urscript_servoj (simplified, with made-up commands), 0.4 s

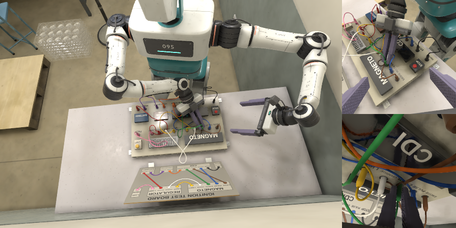R joints 93 -9 -119 112 -149 63 104, 355 175 55, 50 47 -72, -69 73 0, 10. L joints 116 85 -113 99 -46 93 -89, 345 329 216, -17 -63 -75, -97 26 0, 125. Torso joints 338. Base. Camera 666 150 1017, -34 -14 -93, -16 98 -9
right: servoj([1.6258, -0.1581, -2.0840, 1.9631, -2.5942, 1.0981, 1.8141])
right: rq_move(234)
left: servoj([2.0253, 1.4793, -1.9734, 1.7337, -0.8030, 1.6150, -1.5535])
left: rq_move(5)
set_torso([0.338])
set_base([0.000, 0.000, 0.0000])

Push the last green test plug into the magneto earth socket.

right: servoj([1.6217, -0.1607, -2.0960, 1.9399, -2.5593, 1.0602, 1.7896])
right: rq_move(254)
left: servoj([2.0242, 1.4743, -1.9740, 1.7255, -0.8004, 1.6173, -1.5562])
set_torso([0.336])
set_base([0.000, 0.000, 0.0004])
